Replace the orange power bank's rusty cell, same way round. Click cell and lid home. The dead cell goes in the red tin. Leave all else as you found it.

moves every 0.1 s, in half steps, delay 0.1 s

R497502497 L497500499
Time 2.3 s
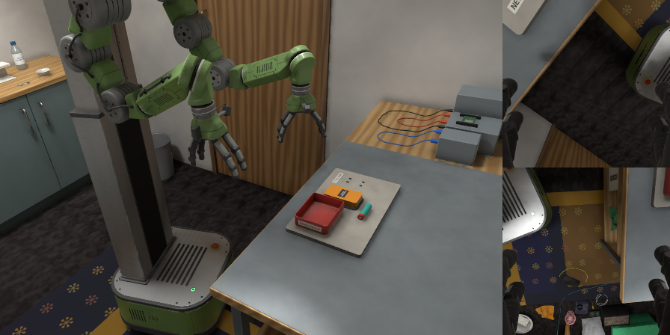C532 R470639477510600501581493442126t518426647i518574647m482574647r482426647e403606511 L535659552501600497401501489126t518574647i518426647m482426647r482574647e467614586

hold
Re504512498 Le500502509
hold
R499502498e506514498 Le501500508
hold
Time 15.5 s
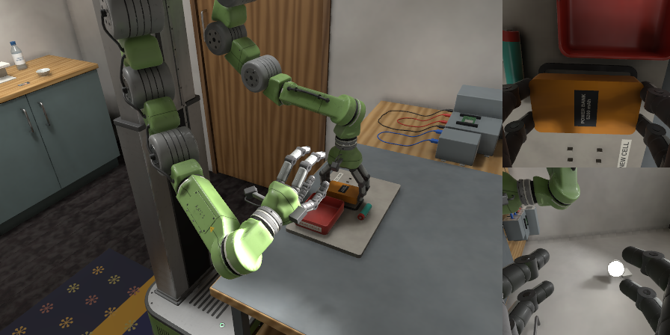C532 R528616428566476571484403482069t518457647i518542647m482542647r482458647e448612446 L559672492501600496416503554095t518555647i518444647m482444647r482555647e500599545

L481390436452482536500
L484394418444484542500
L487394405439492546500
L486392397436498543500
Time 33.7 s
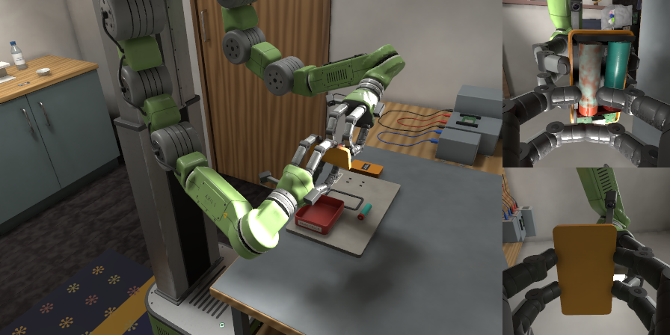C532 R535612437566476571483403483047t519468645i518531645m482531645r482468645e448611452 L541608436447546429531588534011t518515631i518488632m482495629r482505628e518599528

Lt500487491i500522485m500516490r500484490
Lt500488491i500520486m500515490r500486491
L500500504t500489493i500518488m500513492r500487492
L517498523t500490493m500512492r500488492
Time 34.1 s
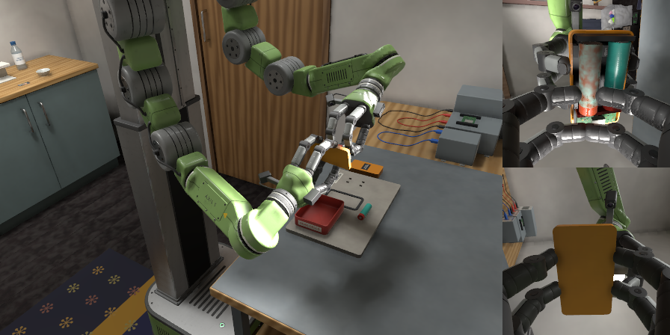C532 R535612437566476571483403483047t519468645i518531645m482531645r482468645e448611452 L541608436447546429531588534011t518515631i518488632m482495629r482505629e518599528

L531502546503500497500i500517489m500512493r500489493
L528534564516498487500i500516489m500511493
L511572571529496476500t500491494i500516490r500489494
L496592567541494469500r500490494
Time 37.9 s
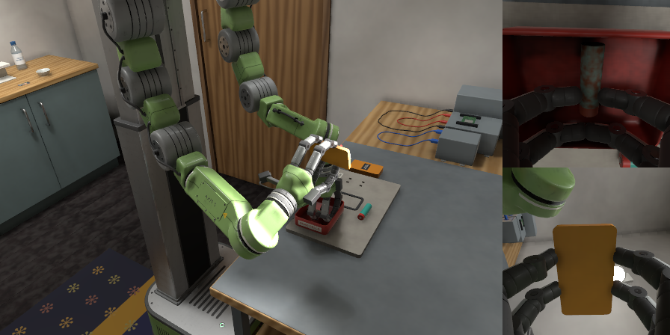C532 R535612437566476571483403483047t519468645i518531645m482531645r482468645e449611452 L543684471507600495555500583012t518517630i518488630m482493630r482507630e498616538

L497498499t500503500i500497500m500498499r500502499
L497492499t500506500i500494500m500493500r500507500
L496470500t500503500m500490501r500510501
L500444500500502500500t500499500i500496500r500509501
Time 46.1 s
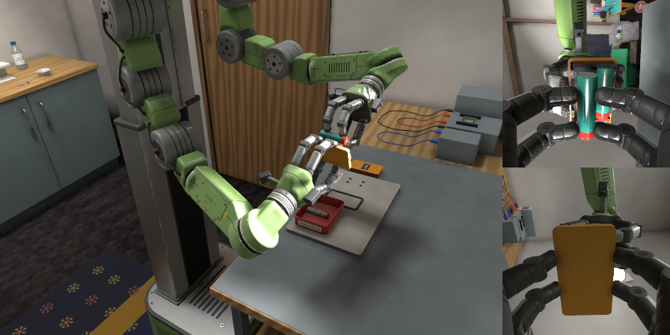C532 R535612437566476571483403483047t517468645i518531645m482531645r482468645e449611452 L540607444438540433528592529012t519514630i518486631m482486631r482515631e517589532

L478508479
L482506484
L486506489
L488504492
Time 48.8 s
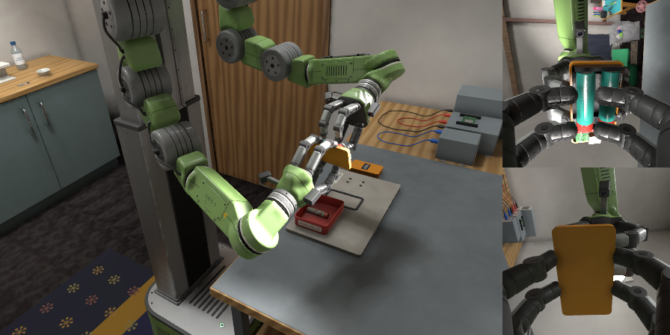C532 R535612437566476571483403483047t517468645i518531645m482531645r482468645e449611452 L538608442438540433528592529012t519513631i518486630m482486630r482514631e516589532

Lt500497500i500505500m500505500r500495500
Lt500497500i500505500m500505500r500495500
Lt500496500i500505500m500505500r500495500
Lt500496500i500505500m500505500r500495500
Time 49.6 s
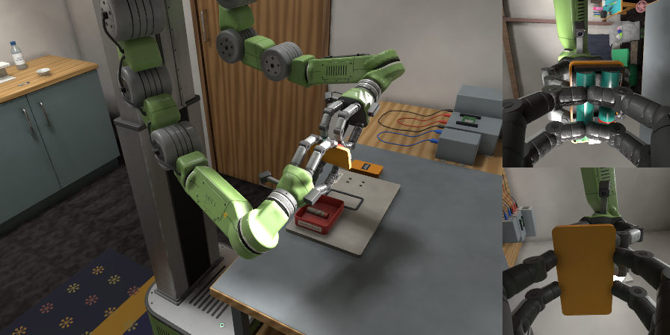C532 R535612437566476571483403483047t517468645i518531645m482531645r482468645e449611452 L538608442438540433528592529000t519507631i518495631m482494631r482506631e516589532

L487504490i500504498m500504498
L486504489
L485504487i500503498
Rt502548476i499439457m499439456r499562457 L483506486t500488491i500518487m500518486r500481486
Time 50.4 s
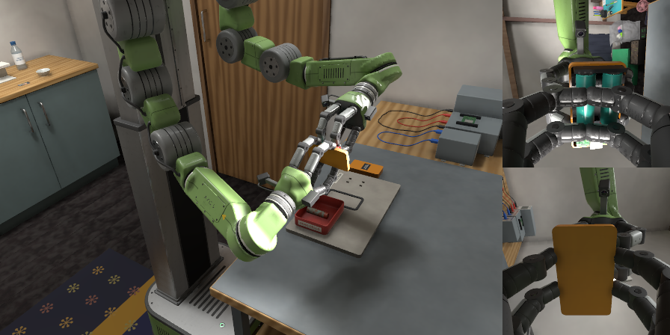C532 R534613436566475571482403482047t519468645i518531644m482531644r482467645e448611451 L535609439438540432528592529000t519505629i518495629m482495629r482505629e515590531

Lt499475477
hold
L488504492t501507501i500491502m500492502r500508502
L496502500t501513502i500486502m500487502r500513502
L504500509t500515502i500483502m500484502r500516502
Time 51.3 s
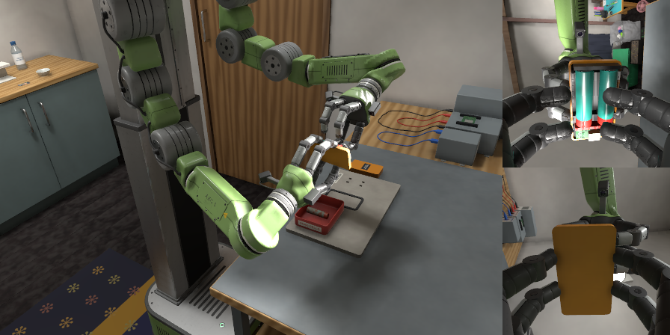C532 R535612437566476571483403483047t519468645i518531645m482531645r482467645e449611452 L540607444437537431526593526027t518522631i518479631m482479631r482522631e517589533

L513498514486500513500t500499500r500499500
hold
L496502500
hold
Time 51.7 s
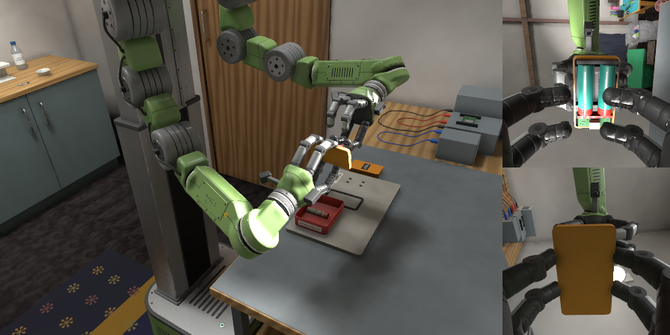C532 R536612437566476571483403483047t519468645i518531645m482531645r482467645e449611452 L542606446435528429520596520026t518521631i518479631m482479631r482521631e518590534

hold
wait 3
L496502500
hold
hold
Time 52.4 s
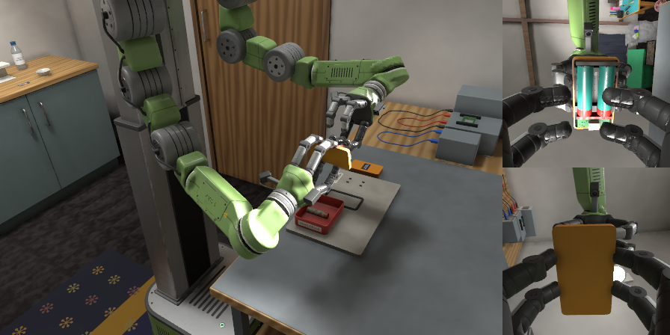C532 R535612437566476571483403483047t519468645i518531645m482531645r482467645e449611452 L542607446435529429520596520025t518521631i518479631m482479631r482521631e518590534

hold
Lt500502502i500498502m500498502r500502502
Lt500513511i500487511m500487511r500513511
Lt500527516i500468517m500468517r500532517
Lt500540514i500459514m500459514r500541514
Lt500537505i500465505m500465505r500535505
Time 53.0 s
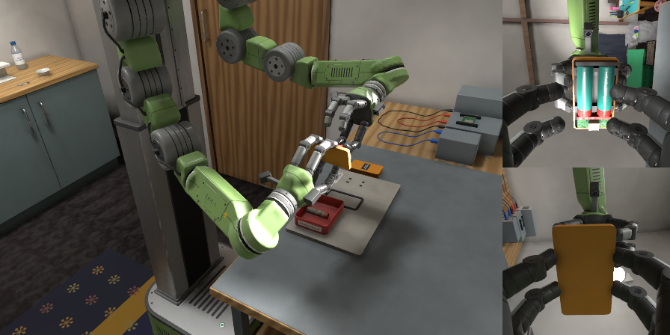C532 R535612437566476571483403483047t519468645i518531645m482531645r482467645e449611452 L542607446435529429520596520066t518540645i518458645m482458646r482542646e518590534

Lt500526499i500476499m500476499r500524499
hold
hold
hold
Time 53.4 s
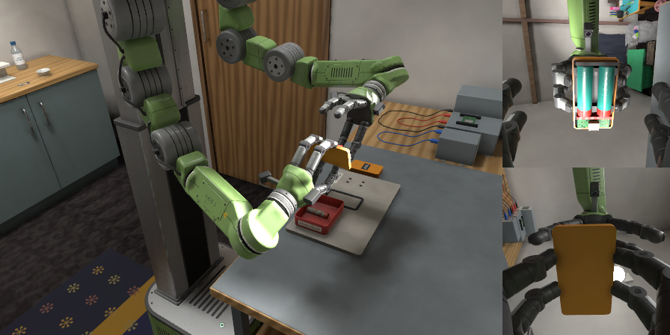C532 R535612437566476571483403483047t519468645i518531645m482531645r482467645e449611452 L542607446435529429520596520126t518572647i518428647m482428647r482572647e518590534

hold
L497504499509496511500t500490500i500506500m500506500r500494500
L497508499518492522500t500487500i500512500m500511500r500489500
L498510501527488532500t500488500i500512500m500511500r500489500
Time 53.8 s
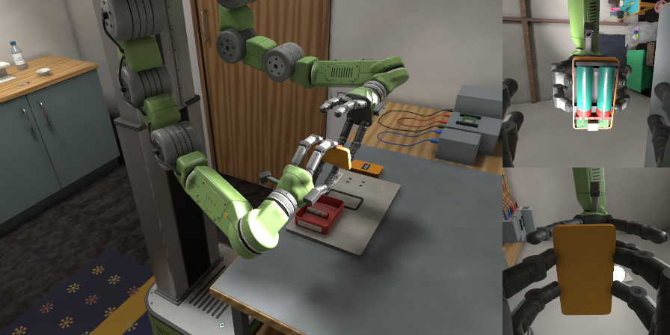C532 R535612437566476571483403483047t519468645i518531645m482531645r482467645e449611452 L542607446435528429517596523126t518571647i518428647m482428647r482572647e518590534

L496508502535484539500t500492500i500511500m500511500r500490500
L496506500537484545500t500495500i500511500m500511500r500489500
L495506498537484545500t500496500i500511500m500511500r500489500
L495506498539482544500t500495500i500504500m500504500r500491500
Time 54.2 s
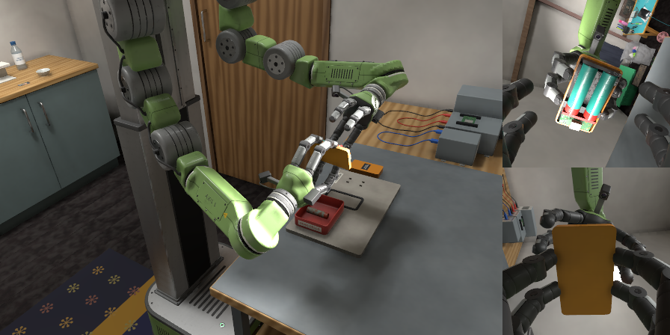C532 R535612437566476571483403483047t519468645i518531645m482531645r482467645e449611452 L542608447435526429482586548096t518557647i518445647m482444647r482556647e518588534

L495506498539482544500t500494500i500504500m500504500r500496500
L494504496537482545500t500499501i500508500m500508500r500493500
L494506496537482545500t500481500i500536495m500536495r500467495
L492506497539484544500t500499500i500500499m500501500r500500499
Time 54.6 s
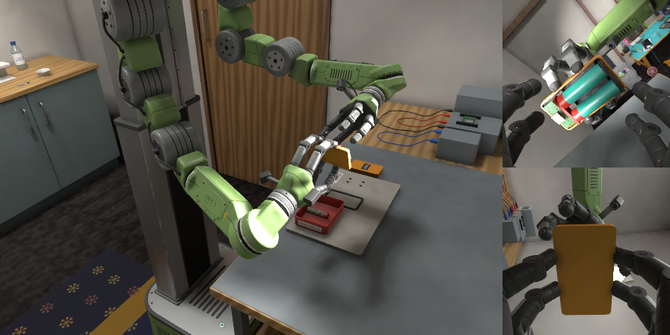C532 R535612437566476571483403483047t519468645i518531645m482531645r482467645e449611452 L541609446436525428453562563085t518552647i518451647m482450647r482549647e518586535

L492506497539484544500t500500499i500491500r500508500e502494506
L493504494536482543500e501502506
L492504492535484541500e501502506
L486504489527488532500
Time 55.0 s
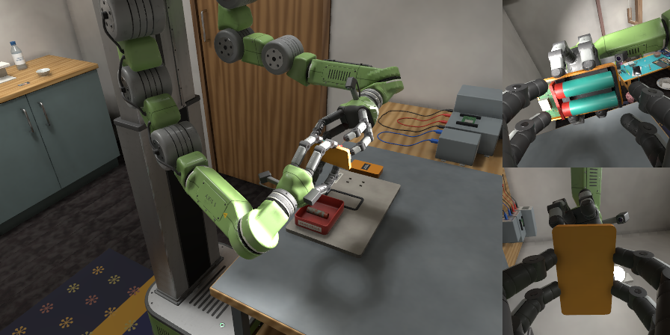C532 R535612437566476571483403483047t519468645i518531645m482531645r482467645e449611452 L540610445437524426428518567080t518549647i518452647m482453647r482547647e517585535

L482508484517492519500
L479508483508496509500
L483506486
L490504491
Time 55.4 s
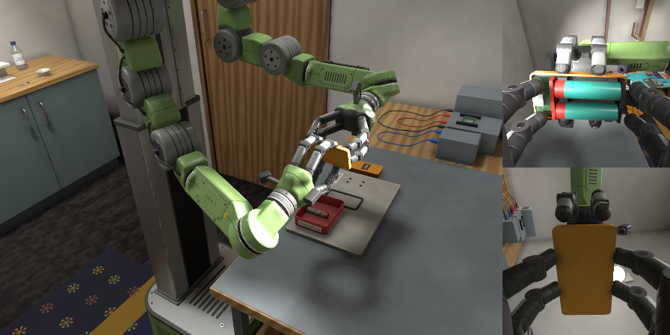C532 R535612437566476571483403483047t519468645i518531645m482531645r482467645e449611452 L537611442437524426424500565081t518549647i518451647m482451647r482549647e515586534

hold
Lm500499500
hold
Lt500496500i500503500m500502500r500498500
Lt500495500i500505500m500505500r500495500
hold
Lt500502500i500505500m500505500r500495500
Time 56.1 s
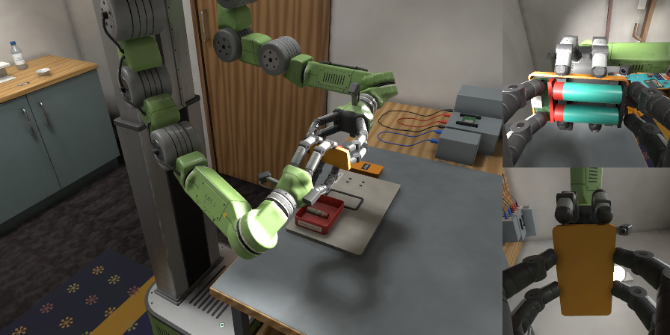C532 R535612437567476571483403483047t519468645i518531645m482531645r482467645e448611452 L537611442438524426423500564076t518546647i518454646m482453646r482546647e515586534

Li500505500m500505500r500501500
Li500505500m500505500r500501500
Li500505500m500505500
Li500505500m500506500
Li500505500
Li500500501m500505501
Lt500495500i500506500m500506500r500494500
Lt500489500i500515499m500515499r500485499
Lt500483498i500524496m500523496r500476497
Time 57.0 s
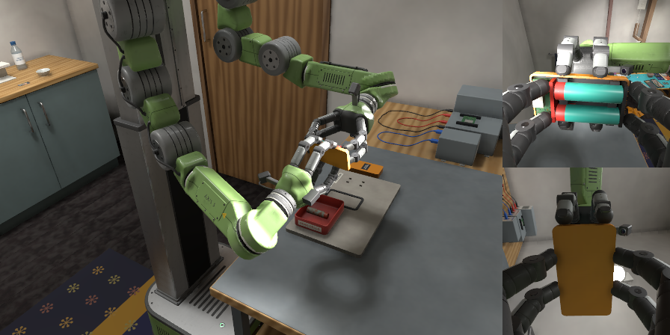C532 R535613437567476571483403483047t519468645i518531645m482531645r482467645e448611452 L537611442438524425423500564071t518546647i518458647m482458646r482545647e515586534

Lt500488499i500520497m500520497r500482498
Lt500488499i500521497m500521497r500482498
Lt500488499i500522497m500522497r500480498
Lt500486499i500523496m500523496r500479498
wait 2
Rt500527491i500462485m500463485r500538486
Rt500499500i500499501m500499501r500501501
Ri500500501m500500501r500499500
Rt500499500i500501500m500501500r500499500
Rt500499500i500501500m500501500
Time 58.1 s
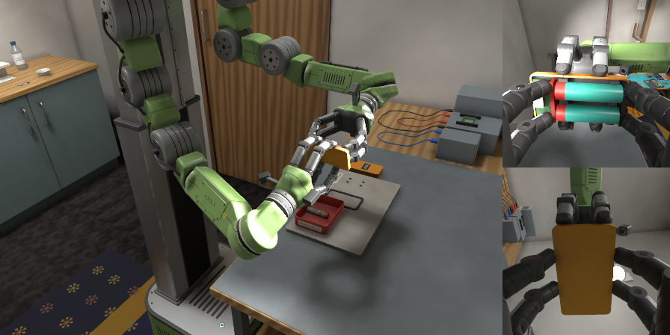C532 R535612437566476571483403483052t519465645i518533646m482532646r482465646e448611452 L537611442438524426423500564068t518544647i518459646m482459646r482544646e515586534

Rt500499500i500502499m500502499r500499500
Rt500495500i500507500m500507500r500496500
Rt500494502m500507501r500495501
Ri500505501
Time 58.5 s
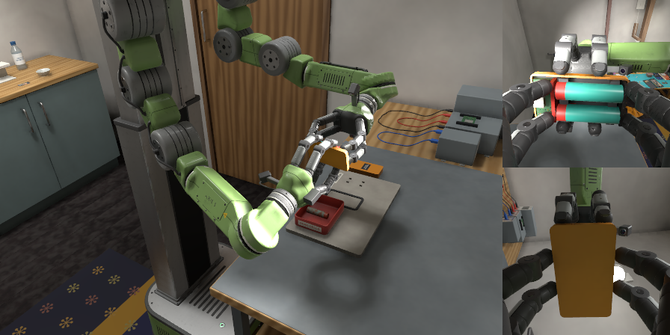C532 R535612437566476571483403483060t519461645i518537645m482537645r482462646e449611452 L537612442437524426424500565068t518544647i518460646m482459646r482544647e515586534

Rt500499501
Ri500501501 L509496511
L528488534
Re501498506 L543496560508498492500e517500523
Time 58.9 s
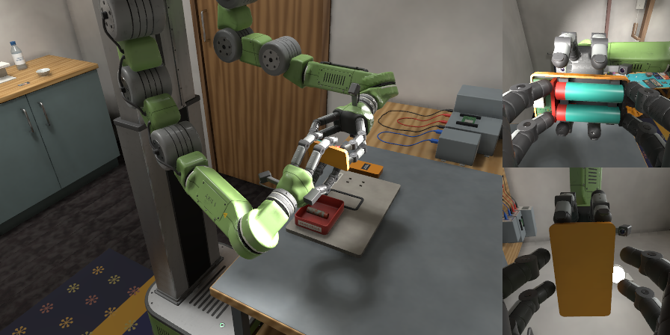C532 R535612437566476571483403483066t519459646i518541646m482540646r482459647e449611452 L539611444437524426424501565068t518544647i518460646m482459646r482544647e516585535

L549520583521496482500e510502533
L544542590532496473500e499498533
Re502496506 L530554583544494466500e486508528
Re502496506 L518562571550494461500e475524524
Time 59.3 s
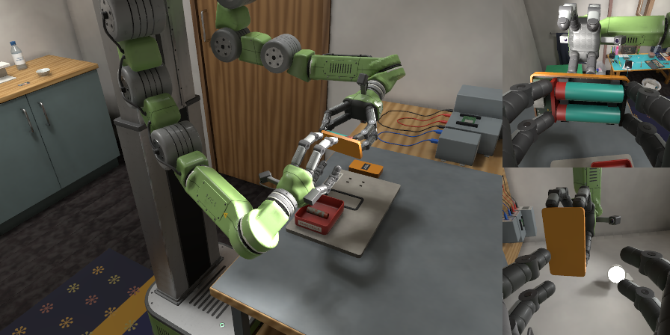C532 R536612437566476571483403483066t519459646i518541647m482540647r482459647e449610451 L549617461445545430422501563068t518544647i518460646m482459646r482544647e514586541

Re502496506 L513564564552494460500e470524517
L509568561552492460500
Re502508506 L508570560552492458500
L508574558552494458500
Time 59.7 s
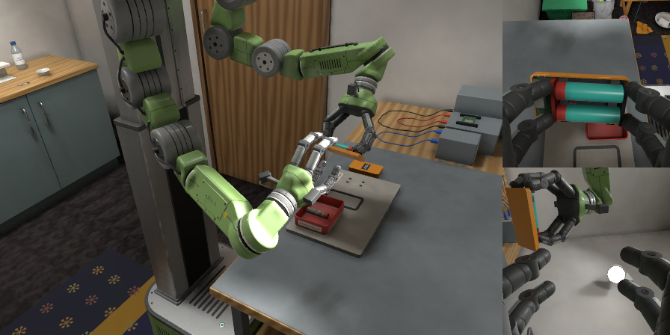C532 R535612437566476571483403483066t519459646i518541647m482540647r482459647e449610451 L553630474464578448419501559068t518544647i518460646m482460646r482544647e508590544

L507576556550494459500
L505584552550492459500
L504596550549492461500
L503608542540494467500
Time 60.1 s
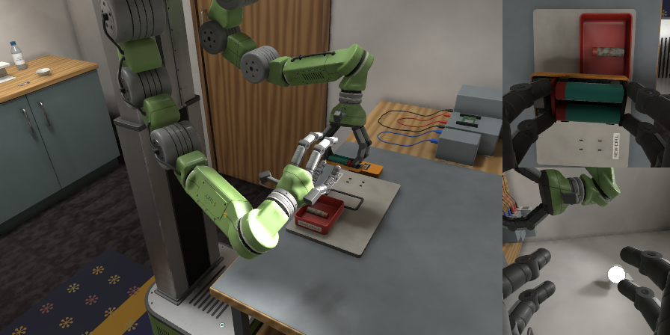C532 R535612437566476571483403483066t519459646i518541647m482540647r482459647e449611451 L556649489496599484417506555068t518544647i518460646m482460646r482544647e498598546

L502618530525496478500
L501610517512500488500
L499588507
L496556502
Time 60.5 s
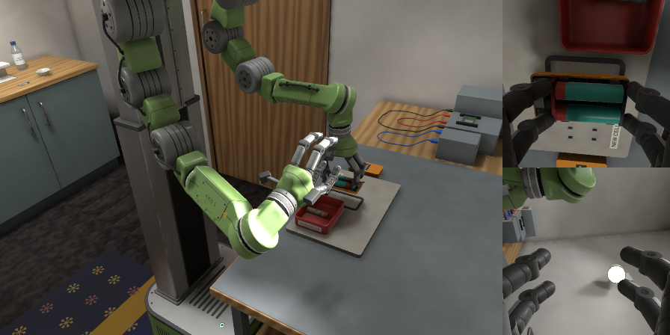C532 R535612437566476571483403483066t519459646i518541647m482540647r482459647e449611451 L558672495509600501417507555068t518544647i518460646m482460646r482544647e497605547

hold
hold
L497500499
hold
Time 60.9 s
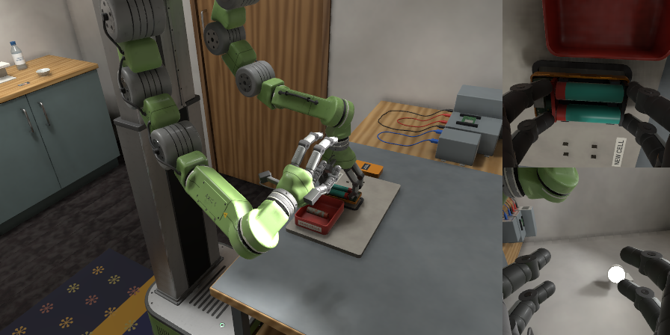C532 R535612437566476571483403483066t519459646i518541647m482540646r482459647e449611451 L558677495509600500417508555068t518544647i518460646m482460646r482544647e496606547

L499506498
L501512497498500501500
L502516499
L500516500
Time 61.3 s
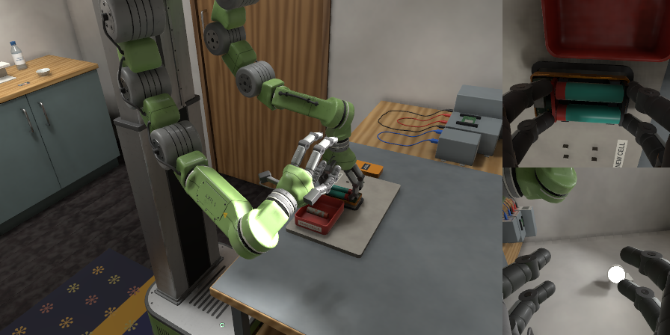C532 R535612437566476571483403483066t519459646i518541647m482540647r482459647e449611451 L558679495509600500417508555068t518544647i518460646m482460646r482544647e497607547

L496512500
L490504498
L490506498497500503500
L497508499495500509500
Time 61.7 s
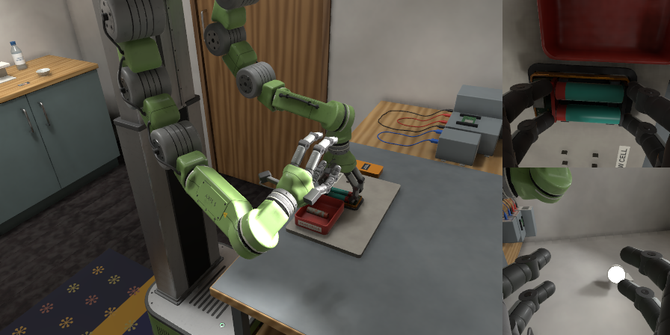C532 R535612437566476571483403483066t519459646i518541647m482540647r482459647e449611451 L558681495509600499417508555068t518544647i518460646m482460646r482544647e497607547

L500508500495500509500
hold
hold
L496504500500500500500t500489499i500517498m500517498r500483499
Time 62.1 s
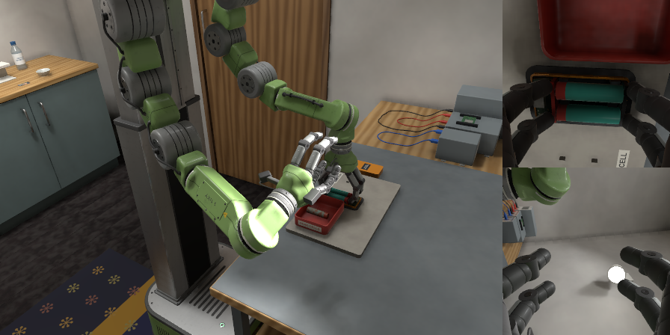C532 R535612437566476571483403483066t519459646i518541647m482540647r482459647e449611451 L558681495504600497416505555068t518544647i518460646m482460646r482544647e498607547

Lt500496500i500506500m500506500r500494500
L497502499t500501500i500499500m500499500r500501500
Lt500501500i500499500m500499500r500501500
Lt500502500i500498500m500498500r500502500
L497494499t500502500i500498500m500498500r500502500
L497470499t500506500i500493500m500493500r500505500
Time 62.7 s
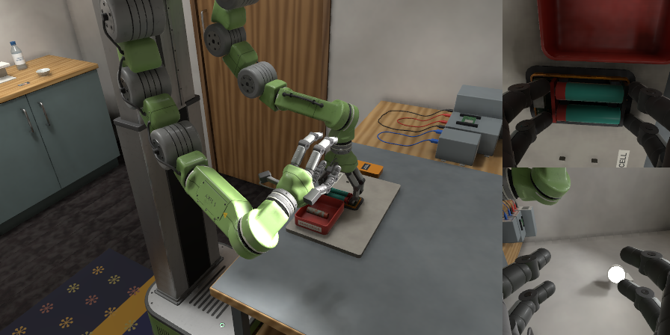C532 R535612437566476571483403483066t519459646i518541647m482540647r482459647e449611451 L558681495504600497416505555074t518547647i518457647m482457646r482547647e498607547

L500444504t500510500i500487500m500487500r500511500
L519428529t500514500i500483500m500483500r500515500
L540428557503500501500t500512500i500485500m500485500r500513500
L557448582503500503500t500507500r500507500
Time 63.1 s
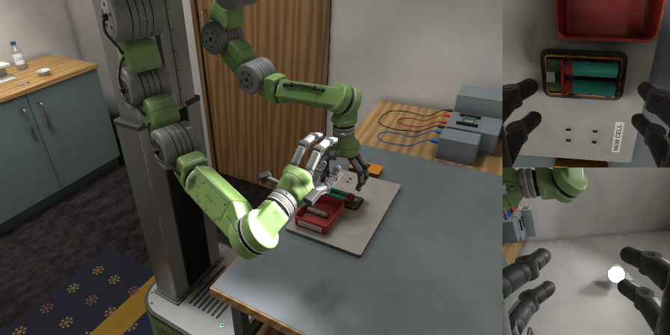C532 R535612437566476571483403483066t519459646i518541647m482540647r482459647e449611451 L562667501504600497417505555105t518562647i518441647m482440647r482561647e498603548

L570474596503500503500
L575494603503500503500
L575504603503500503500
L570516601503500503500
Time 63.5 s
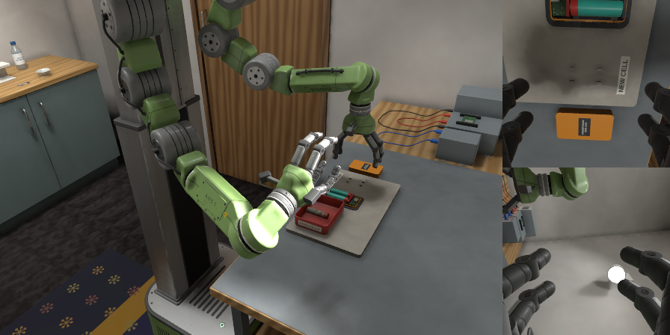C532 R535612437566476571483403483066t519459646i518541647m482540647r482459647e449611451 L576663520501600498417502555111t518564647i518437647m482437647r482563647e502602550

L564526592
L542540560504500500500
L516548528
L501534508
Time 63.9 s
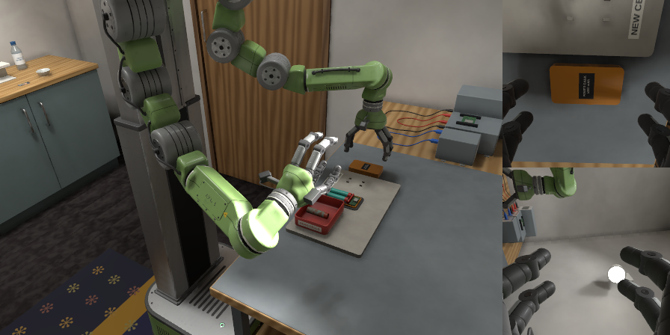C532 R536612437566476571483403483066t519459646i518541647m482540647r482459647e449611451 L588672536499600500417499555111t518564647i518437647m482436647r482563647e512603551

hold
L497502497
hold
L497504499
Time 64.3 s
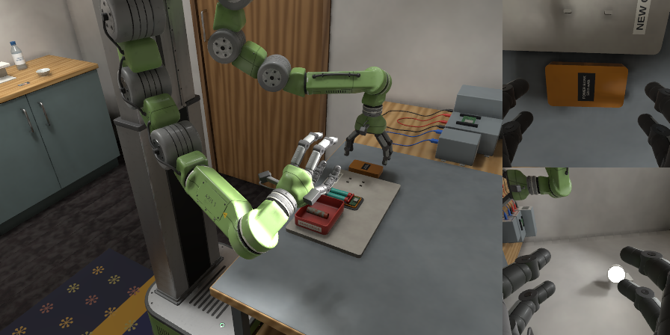C532 R535612437566476571483403483066t519459646i518541647m482540647r482459647e449611451 L588673536500600500417500555111t518564647i518437647m482436647r482563647e512604551

L497520499499500498500
L497538497
L497546497
L497544497
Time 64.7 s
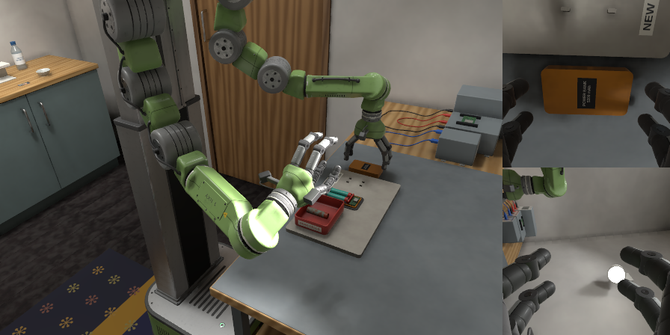C532 R535612437566476571483403483066t519459646i518541647m482540647r482459647e449611451 L588679536500600500417500555111t518564647i518437647m482436647r482563647e512605551

L497534497
L497522499
L496510500
hold
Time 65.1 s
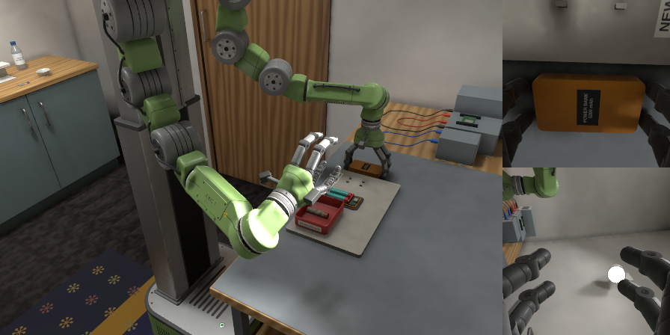C532 R535612437566476571483403483066t519459646i518541647m482540647r482459647e449611451 L588685536500600500417500555111t518564647i518437647m482436647r482563647e512607551

L497500499
hold
Lt500496500i500502500m500503500r500498500
Lt500494500i500504500m500505500r500496500
Li500504500
